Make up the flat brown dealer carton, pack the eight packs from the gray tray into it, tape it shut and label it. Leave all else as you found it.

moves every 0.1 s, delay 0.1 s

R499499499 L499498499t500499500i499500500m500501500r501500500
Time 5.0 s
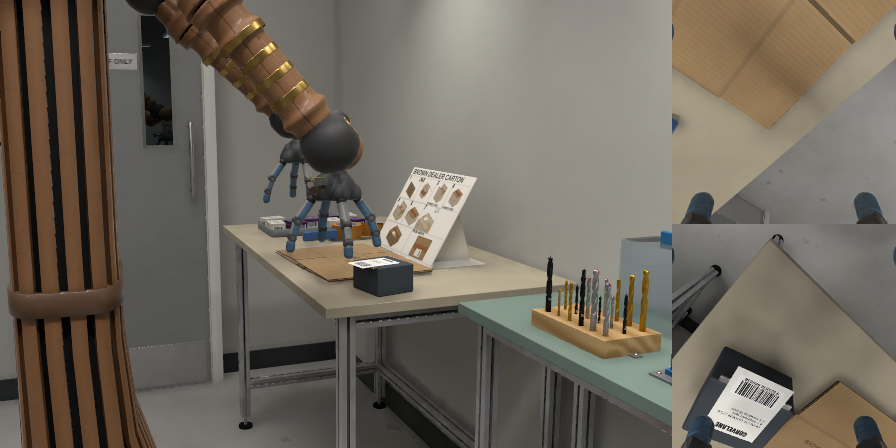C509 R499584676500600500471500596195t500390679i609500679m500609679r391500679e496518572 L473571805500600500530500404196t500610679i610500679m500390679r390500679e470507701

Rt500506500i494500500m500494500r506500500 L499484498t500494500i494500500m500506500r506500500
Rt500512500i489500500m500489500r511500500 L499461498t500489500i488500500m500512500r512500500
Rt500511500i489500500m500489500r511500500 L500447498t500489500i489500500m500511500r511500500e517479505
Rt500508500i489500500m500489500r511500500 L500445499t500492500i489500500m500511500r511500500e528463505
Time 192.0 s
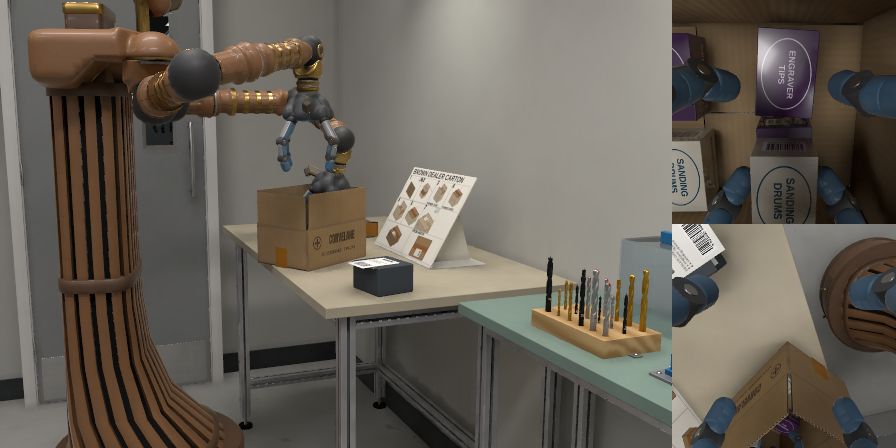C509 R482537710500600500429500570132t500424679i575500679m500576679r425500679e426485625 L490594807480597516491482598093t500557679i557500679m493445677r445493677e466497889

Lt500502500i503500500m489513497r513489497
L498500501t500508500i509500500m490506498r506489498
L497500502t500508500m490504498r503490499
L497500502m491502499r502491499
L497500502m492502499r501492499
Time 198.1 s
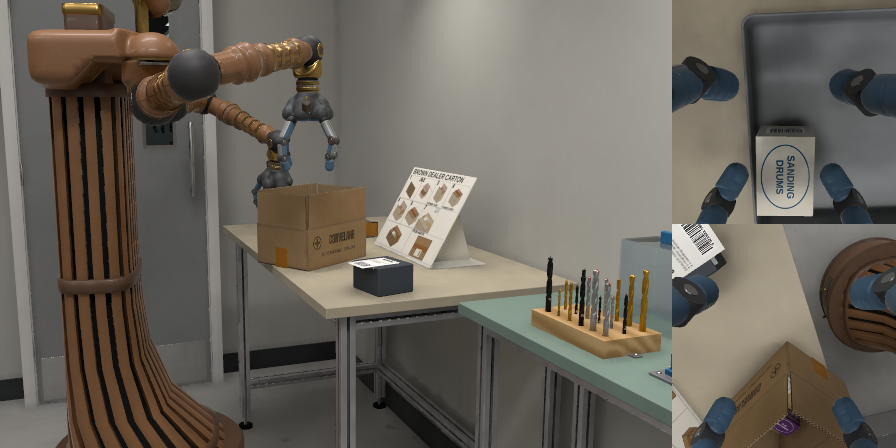C509 R482537711500600500429500570132t500424679i575500679m500576679r425500679e426485625 L440600922490594532548476584095t500557679i557500679m500443679r442500679e369494958

L499514500501501499500t500488500i488500500m500512500r512500500
Lt500495500i495500500m500501500r499500500
Lt500495500i495500500
Lt500498500i497500499m498504499r505498499
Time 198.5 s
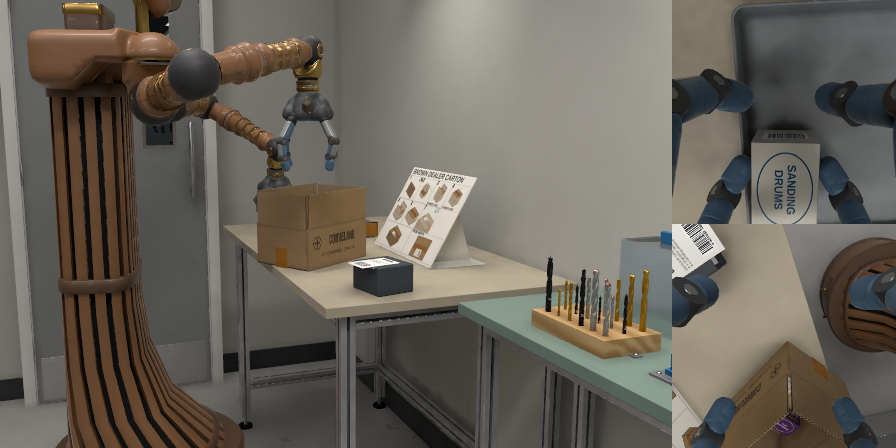C509 R482537710500600500429500570132t500424679i575500679m500576679r425500679e426485625 L440605922490594533549476584073t500545679i545500679m502452679r449502679e371499958

Lt500495498i492500497m498510497r513498497
Lt500493497i488500496m499516496r518498496
Lt500492497i488500496m498517495r518498495
Lt500495498
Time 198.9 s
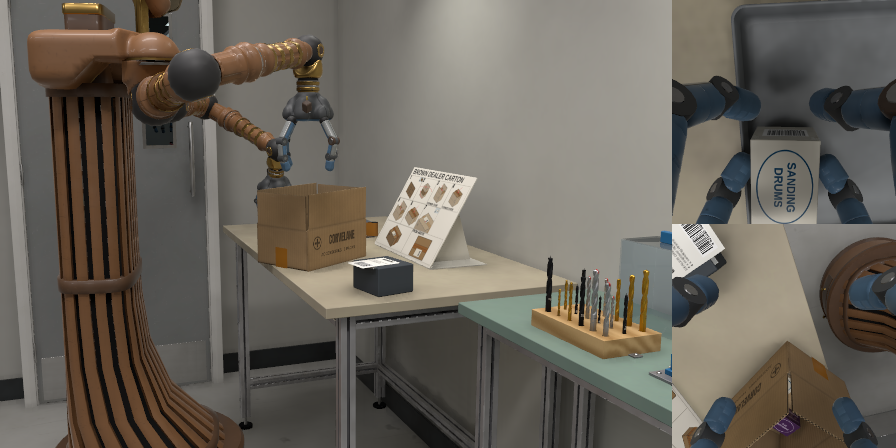C509 R482537711500600500429500570132t500424679i575500679m500576679r425500679e426485625 L440605922490594533549476584062t500538676i535500676m505457678r454505678e370499958

Lm494512496
Lt500501500i500500499r512494496
L499497499i502500501m493509497r510493497
L499482498500499500500
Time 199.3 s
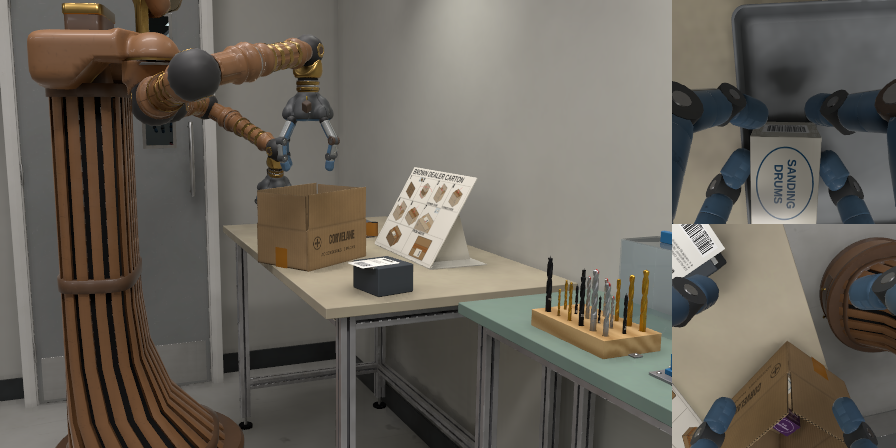C509 R482537711500600500429500570132t500424679i575500679m500576679r425500679e426485625 L440605922490594533549476584057t500535675i530500674m507459677r456507678e370499958

L500465495i501500500m493510496r511493496
L502457489499498500500t500499500i499500499r512493496
L504457482499497500500m493511496e511476498
L506458474499495500500e518479498
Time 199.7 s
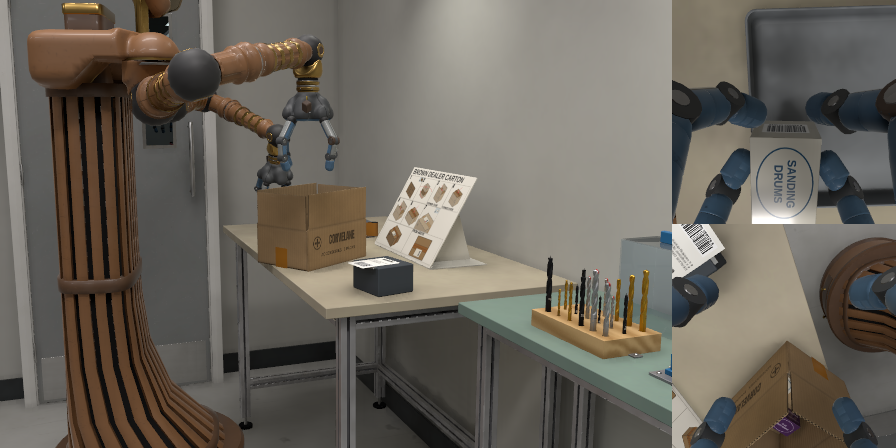C509 R482537711500600500429500570132t500424679i575500679m500576679r425500679e426485625 L441590918490594532546476585057t500535675i531500674m507459677r456507678e370492957

L508460467499494499500i499500500e525484496
L509465461499494500500m493510497e533487495
L509468457499494500500r511493496e540489492
L511471454499493500500t500501500i501500500e545491490
